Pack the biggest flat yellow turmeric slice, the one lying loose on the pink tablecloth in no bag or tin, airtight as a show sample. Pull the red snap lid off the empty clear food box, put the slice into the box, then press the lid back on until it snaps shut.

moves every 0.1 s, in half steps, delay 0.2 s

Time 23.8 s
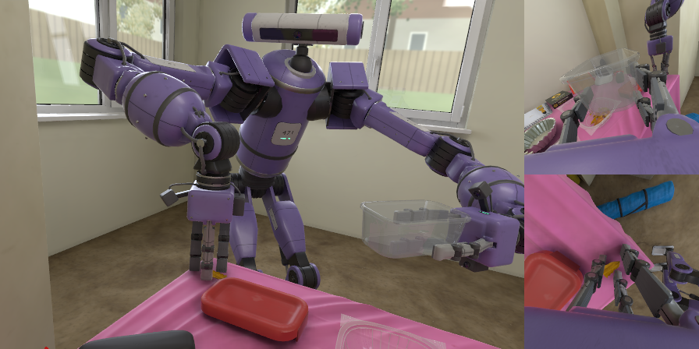C513 R479583394499600499494501600021e413491436 L568551369406500466466508594074e632531471

R502510499499498503497
hold
hold
hold
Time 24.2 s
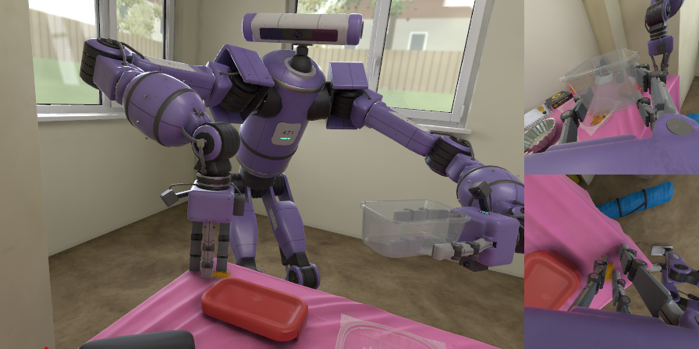C513 R479584394498600499493501600016e413491436 L568551369406500466466508594074e632531471

R501510497498502501500
hold
R501510497499500503503
hold
hold
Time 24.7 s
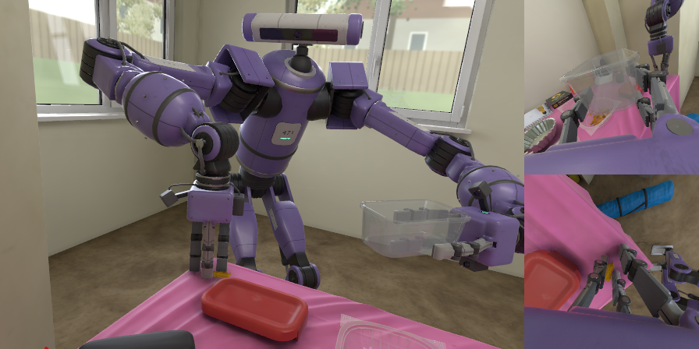C513 R479584394499600499493500600016e413491436 L568551369406500466466508594074e632531471

R499502498500500500500
R500502500
hold
hold
